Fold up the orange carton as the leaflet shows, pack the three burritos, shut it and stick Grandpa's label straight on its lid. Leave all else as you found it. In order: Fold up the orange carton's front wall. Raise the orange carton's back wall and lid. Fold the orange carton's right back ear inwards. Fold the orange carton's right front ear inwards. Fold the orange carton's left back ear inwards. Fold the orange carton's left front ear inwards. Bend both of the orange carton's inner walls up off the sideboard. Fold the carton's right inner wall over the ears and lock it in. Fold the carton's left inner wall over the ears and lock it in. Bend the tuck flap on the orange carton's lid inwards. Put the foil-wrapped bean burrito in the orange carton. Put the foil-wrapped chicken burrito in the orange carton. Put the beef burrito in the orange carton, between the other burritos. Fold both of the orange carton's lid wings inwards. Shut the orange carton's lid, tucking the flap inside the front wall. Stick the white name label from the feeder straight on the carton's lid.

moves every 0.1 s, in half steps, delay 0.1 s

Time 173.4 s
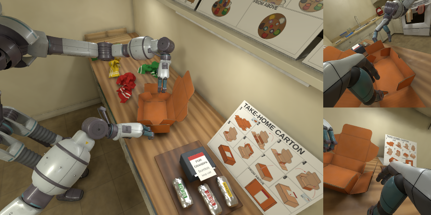C545 R473677382518592534598481500084t521506653i530610655m506610654e372660271 L498668467489599497491501600034t521469653i530415654m506415654e404642528

L500500500
hold
hold
L500500500
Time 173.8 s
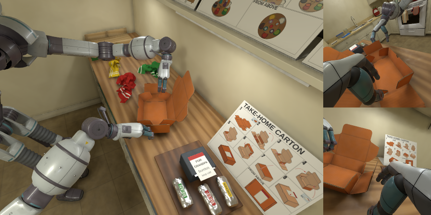C545 R473677382518592534598481500084t521506653i530610655m506610654e372660271 L498668467488599499493500600034t521469653i530415654m506415654e405641527

R498500502
R496498502 L502500500
R496496502
hold
hold
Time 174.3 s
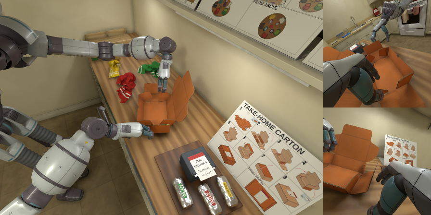C545 R473677382518592535598481500084t521506653i530610655m506610654e372660271 L498668467488599499493500600034t521469653i530415654m506415654e405641527

hold
L500530500t500496500i500502500m500502500
L502558502t500494500i500506500m500506500
L502566502t500494500i500509500m500509500
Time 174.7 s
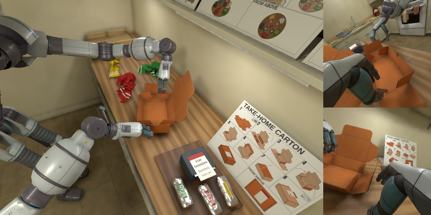C545 R473677382518592535598481500084t521506653i530610655m506610654e372660271 L498672467487599499493500600032t521468653i530415654m506416654e405642527

L502550502t500495500i500504500m500505500e492514500
L500538500t500496500i500505500m500505500
R498500500 L500526500t500499500i500501500m499500500
L500522500t501493498i500506499m500503499
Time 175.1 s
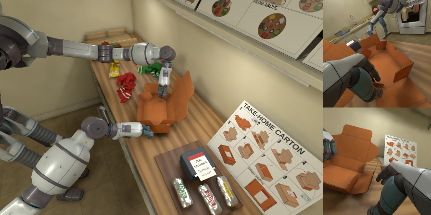C545 R473677382518592534598481500084t521506653i530610655m506610654e372660271 L499682467487599499493500600018t521462653i530423655m506423654e403646527

L500520502t500499500i500501500m500501500
L500514500t500495499i500503500m500502500
Lt501488497i500507498m500504499
L500500500t499501500i500499500m500500501
